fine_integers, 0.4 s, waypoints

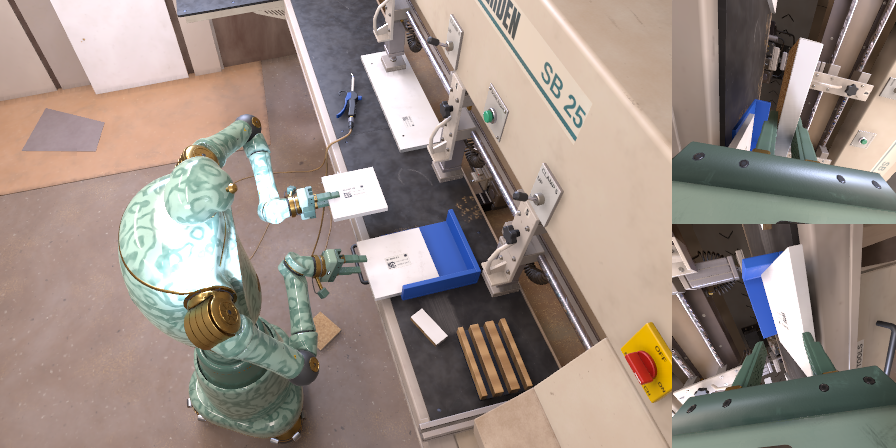R 460 -12 968, 94 1 -33, -33 0 -94, 50. L 442 224 1011, 100 1 -1, 1 0 100, 18. Base. Camera 255 -829 2379, 10 57 -82, 97 -22 -4
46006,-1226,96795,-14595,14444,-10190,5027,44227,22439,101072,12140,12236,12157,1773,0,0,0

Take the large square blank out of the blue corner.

44973,-1312,92978,-12728,12414,-11542,5027,44216,22429,101147,12075,12170,12199,38,0,-4,0
